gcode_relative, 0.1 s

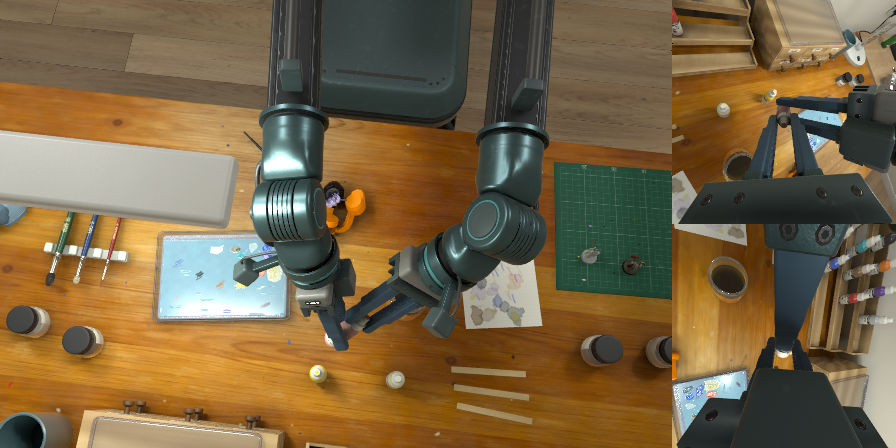R 961 -22 143, 40 28 -87, 91 2 42, 23. L 946 3 172, 36 -55 -75, -26 -83 49, 18. Camera 1051 -17 955, -28 -4 -96, -12 99 0

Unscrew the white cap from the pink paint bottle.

T1 G91 G1 X0.0 Y-0.4 Z0.1 A0.0 B0.0 C0.0 S0.0
T2 G91 G1 X0.0 Y0.0 Z0.0 A0.0 B0.0 C0.0 S33.7
